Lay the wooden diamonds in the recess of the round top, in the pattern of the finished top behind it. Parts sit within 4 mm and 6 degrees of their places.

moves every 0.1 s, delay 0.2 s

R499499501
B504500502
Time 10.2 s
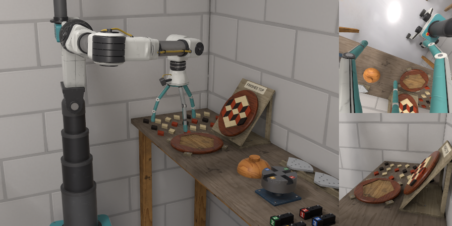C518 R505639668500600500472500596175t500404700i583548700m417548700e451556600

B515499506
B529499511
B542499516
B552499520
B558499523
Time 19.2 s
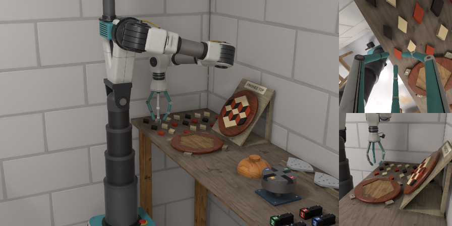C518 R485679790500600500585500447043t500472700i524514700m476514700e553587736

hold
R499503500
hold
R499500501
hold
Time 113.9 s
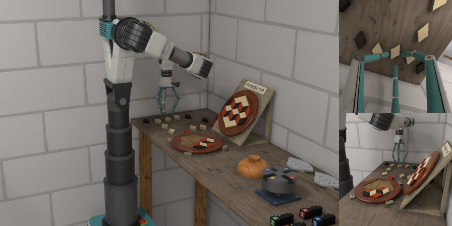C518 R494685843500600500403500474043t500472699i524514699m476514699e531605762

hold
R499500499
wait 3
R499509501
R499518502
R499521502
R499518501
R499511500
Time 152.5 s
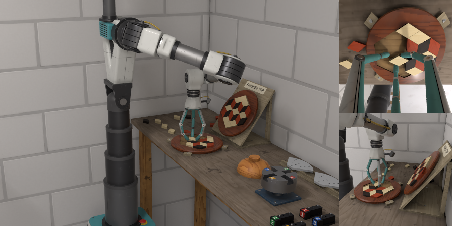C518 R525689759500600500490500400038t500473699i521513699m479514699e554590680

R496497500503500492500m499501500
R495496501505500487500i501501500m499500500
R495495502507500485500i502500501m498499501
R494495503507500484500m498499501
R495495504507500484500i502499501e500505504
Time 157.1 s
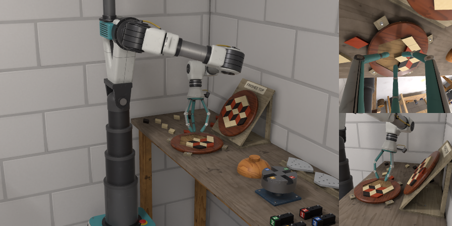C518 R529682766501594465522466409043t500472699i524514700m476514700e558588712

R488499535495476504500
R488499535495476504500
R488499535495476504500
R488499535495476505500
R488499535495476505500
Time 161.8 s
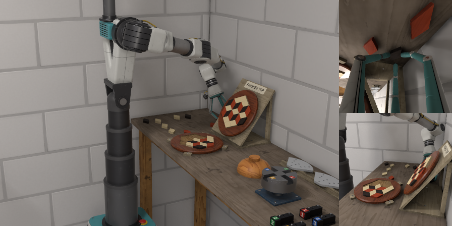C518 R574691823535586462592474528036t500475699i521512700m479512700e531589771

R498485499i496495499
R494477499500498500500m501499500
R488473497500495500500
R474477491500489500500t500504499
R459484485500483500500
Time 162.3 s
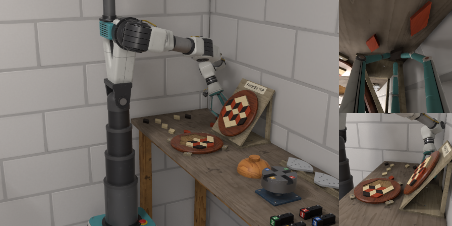C518 R573687823536586463592474529029t500477699i519512699m485509698e534587770

R447491481500478500500
R441495480499476500500
R438497481499475501500
R437497482499475501500e507490492
R439497478499475501500
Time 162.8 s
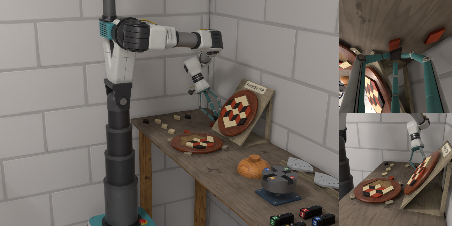C518 R557682817545585474581473552029t500477699i519512699m485509698e543577761

R443497473500475500500
R453497462500475500500
R464497452499475500500i497494499
R479497443499475501500
R491497439499475501500
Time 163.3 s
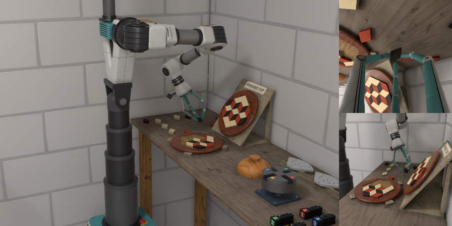C518 R535681807551585491558473577029t500477699i519512699m485509698e546572758

R499497437499475501500
R502497436499475500500
R503497438499476500500
R502497441499477500500
R500499448499480500500
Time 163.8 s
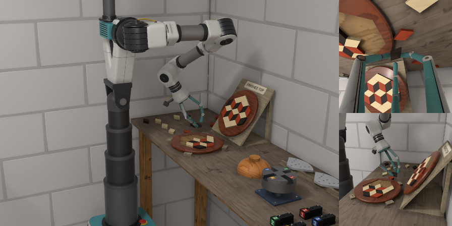C518 R533680784551585509527474593029t500477699i520512699m485509698e554563743

R498500457499484501500e509491462
R497503471499489500500
R497506484
R498506493e505513481
Re505513481
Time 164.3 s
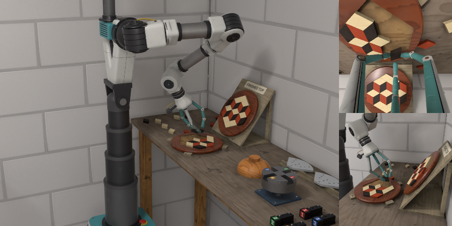C518 R533681766547586521504474597029t500477699i520512699m485509698e559557728

R499502500500500500500
hold
hold
R498499501
hold
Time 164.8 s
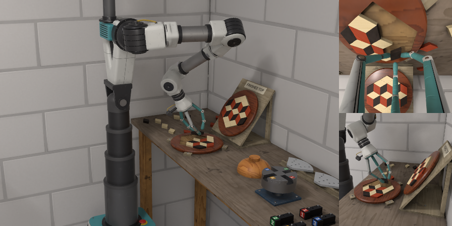C518 R533683765547586521503475597029t500477699i520512699m485509698e560561723

hold
R500502501
R502506502500499501500
R502511502e501509491
R501513502e501515489
R499512501e502517488
R499508501e502515486
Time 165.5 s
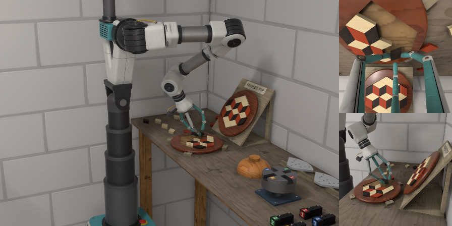C518 R534684766546586522502474597029t500477699i520512699m485509698e560562722

Re501510489
hold
R499500500
hold
hold
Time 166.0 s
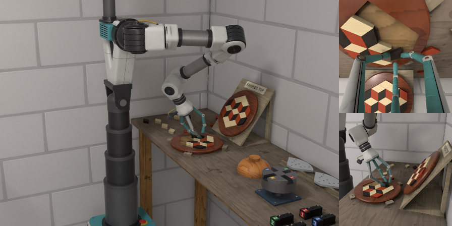C518 R534688766546586522502475597029t500477699i520512699m485509698e561568719

Rt500502500i498498499
Rt500501500i500500501
Rt500499500i501500500m499501500
Rt500498500i502500500m498501500
Rt500497500i502501499m497502500
Rt500497500i502501500m497502500
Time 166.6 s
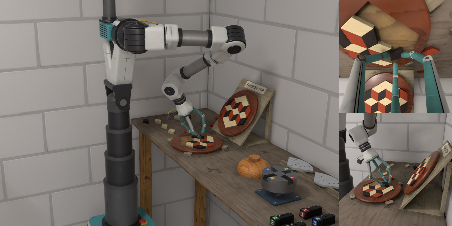C518 R534688766546586522502475597031t500476699i521513700m485509698e561568718

Ri502501500m495503501
Rm495503501
R499499501497501502500m496502501
R501498502492502505500e499491500
R502497504487502508500m498501500e500489497
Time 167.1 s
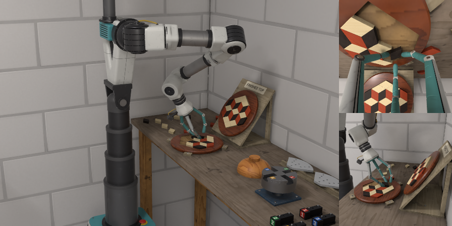C518 R534688766546586522502475597040t500473699i523514700m479512699e561568718

R502496506485502510500e500489497
R503496506484503511500e500491498
R503496507484503511500e500499497
R503496507483503512500e500503498
R503497506483503512500
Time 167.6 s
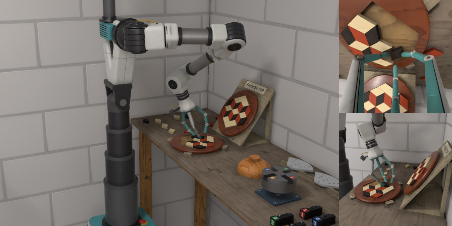C518 R534688766538592506507491599042t500472699i524514700m476514699e561564719

R503497502486502510500
R503498495
R503498488496501503500
R503498484
R503499485
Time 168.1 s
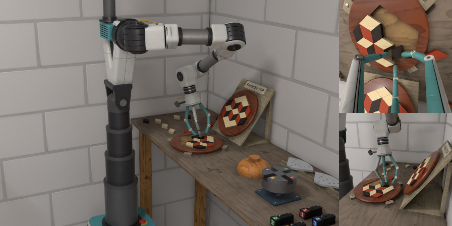C518 R535687766524596485510513599042t500472699i524514700m476514699e560565720

R502499489
R501499492
R500499495
hold
hold
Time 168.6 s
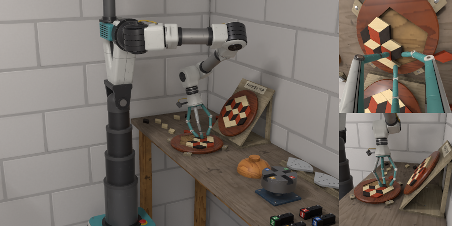C518 R537687760523596484511514598042t500472699i524514700m476514699e561564715

hold
R498498502
R497496503
R497491504
R497486504
R495485507500503500500
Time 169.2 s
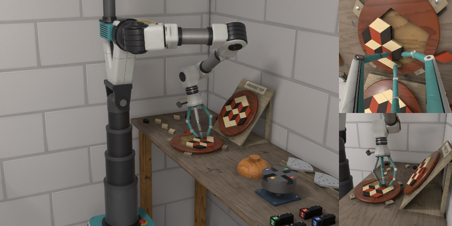C518 R537687760523596484511514598043t500472699i524514700m476514699e561563714

R492487511501507500500
R486491518502513500500
R482495524503518500500
R479497528504521500500
R478498531504523499500
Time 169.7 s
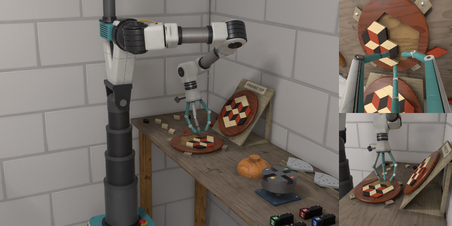C518 R534682764521596483519513597043t500472699i524514700m476514699e561562716

R477499531504523499500
R477499532504524499500
R476499532504524500500
R477499532504524500500
R476499532504524500500
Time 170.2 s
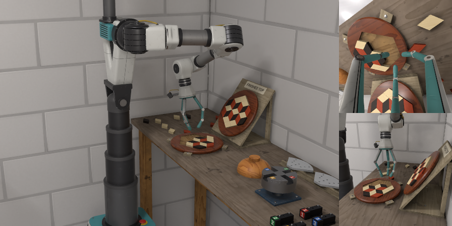C518 R525682776517597482549508587043t500472699i524514700m476514699e559567727

R476499532504524500500
R477499531504524500500
R476500531505524500500
R477500531505524499500
R477499532505524499500
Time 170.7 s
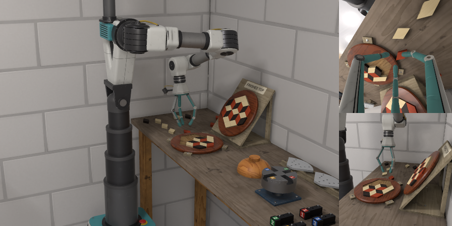C518 R515682789511598483575504566043t500472699i524514700m476514699e556573736

R476499531504523499500
R476499531504523500500
R476500531504524500500
R476499531504524500500
R477499531505524500500
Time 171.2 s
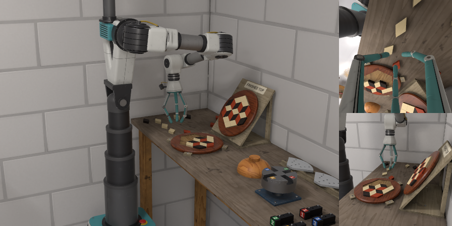C518 R506682801506599486593500538043t500472699i524514700m476514699e552578745

R476499531505524500500
R476499531505524499500
R476499531504524499500
R476500531504524500500
R476500531504524500500
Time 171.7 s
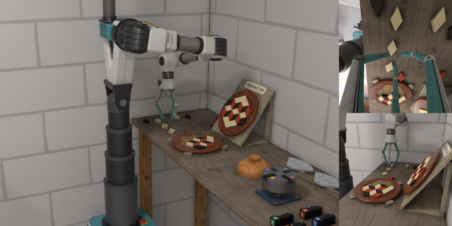C518 R497682814502600491600498504043t500472699i524514700m476514699e547583753

R476499531505524500500
R476499531504523499500
R476499530504523499500
R477500529504522500500
R480502525504519500500
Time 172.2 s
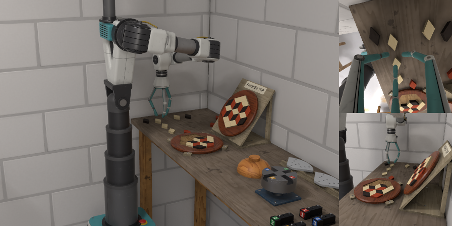C518 R487682827500600495596498471043t500472699i524514700m476514699e541586762

R483503521503516500500
R489506514
R493507508502506500500
R496507504
R498505501
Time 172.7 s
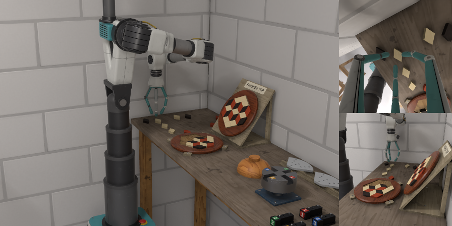C518 R481684836500600499587500450043t500472699i524514700m476514699e534589768

hold
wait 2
R499499500
hold
hold
R500509499
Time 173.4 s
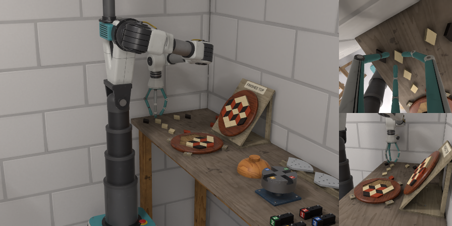C518 R480685836500600500586500449043t500472699i524514700m476514699e534591769

R500518499500501499500
R500521499
R499517500
R499511499
R499506499500500500500
hold
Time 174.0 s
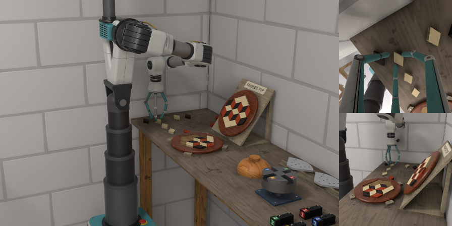C518 R480691836500600500586500448043t500472699i524514700m476514699e533593769

hold
hold
Rt500502500i497498500m502499500
Rt500505500i495497500m503498500
Rm503498500
Rt500501500i499499500m501500500
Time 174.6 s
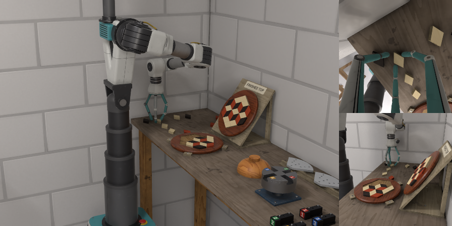C518 R480693836500600500586500448042t500473699i523514700m476514699e532594768

R499498500t500503499i495497498m505498499
R499492500
R499485500t500503499i494497498m505497499
R500476498
R501472493t500501500i495499499
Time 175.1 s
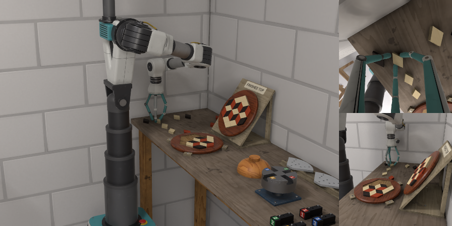C518 R480692836500600500586500448032t500479699i520510699m479512699e533594768

R507475478499501500500m505499499
R513482461
R518489447t500497501i501503501m502501501
R520494439500501500500
R521497436500502500500m503501501
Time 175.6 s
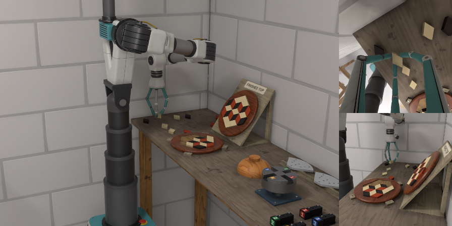C518 R482684833500600500585500448030t500480698i519509699m479511699e538589765

R521498436i499501500
R521498436499502500500m503500499
R521498436i498500500
R520498436499502500500m503499499e522488442
R520498436i497500499m503499499e519486440
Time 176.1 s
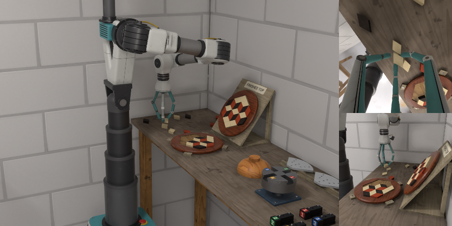C518 R491682806500600501584500446034t500478699i521512700m480512700e551585744

R520498436
R520498437499501500500i496499499
R520498437499502500500
R521498437i496499499
R520498439i496499499
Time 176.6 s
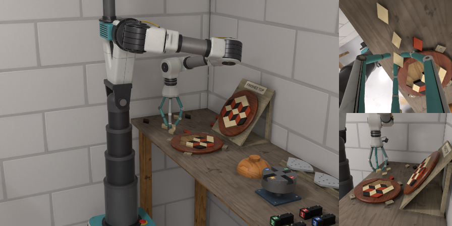C518 R501682780500600501583500444034t500478699i521512700m480511700e559580719

R518499441499501500500i495499499
R516500449499501500500i495498499e493486435
R512501459e492488446
R508504473500501500500m504499499e492493464
R504506486e495497479
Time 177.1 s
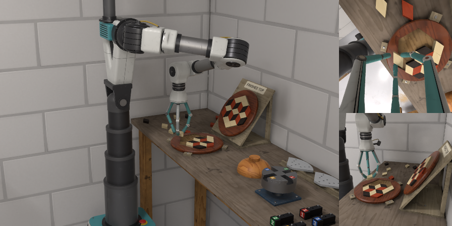C518 R509681755500600500582500443033t500478699i520512700m480511700e559575690

R501506494i495499499e496502490
hold
R499502500m505499499
hold
hold
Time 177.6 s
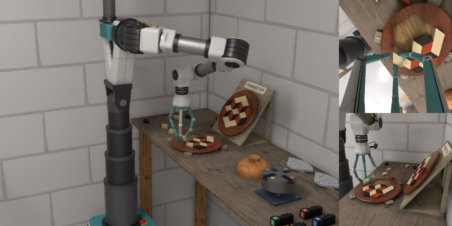C518 R512684748500600500582500442033t500478699i520511700m479511700e558574682

hold
R499502500499500501500
R499505499499501502500i495499499
R499508499m506499498
R499508500
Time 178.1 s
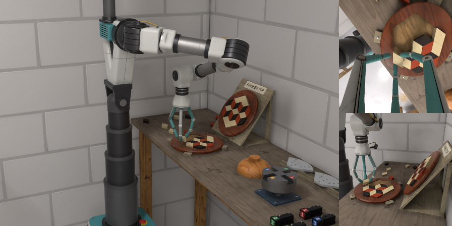C518 R512684748499600500581501442033t500478699i520511700m480511700e558575682

R500507500
R500506499i494500499m506500499
R500506499
R500506499
hold
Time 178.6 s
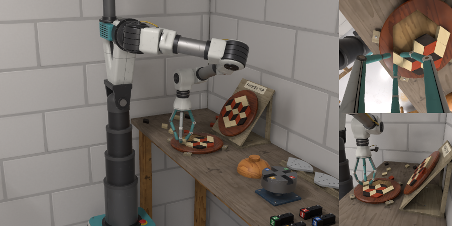C518 R512687747498600500581501441033t500478699i520511700m480511699e557576681

R500502499
hold
Ri494499498
hold
Ri493499498
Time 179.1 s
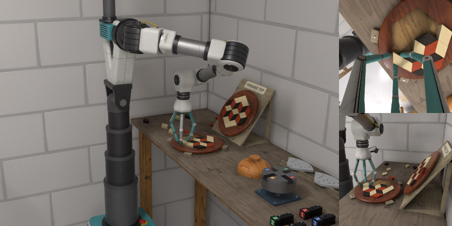C518 R512689747498600500581501441033t500478699i520511700m480511699e557577681

Rm507500499
hold
Rt500494500i499503499m502503499
Ri500503499m501503499
Rt500496500i500504499m500504499
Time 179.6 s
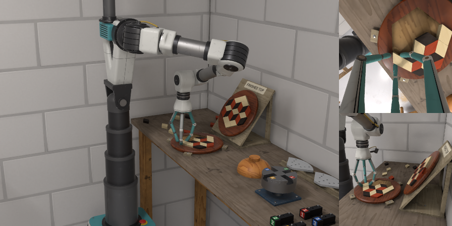C518 R512689747498600500581501441033t500477699i520511699m480511700e557577681

Ri500502499
R499496501i501501500m500502500
R499491501m500501500
R499488500i502500501m499500500
R499490500i502499501m498499500
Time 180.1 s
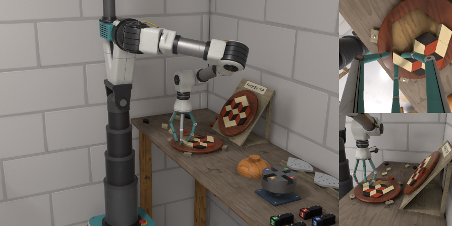C518 R512689747498600500581501441041t500472699i522515698m479515699e557577681

Ri502499501m498499501
R498497501
Rm499499500
hold
hold
R500492505501498499500
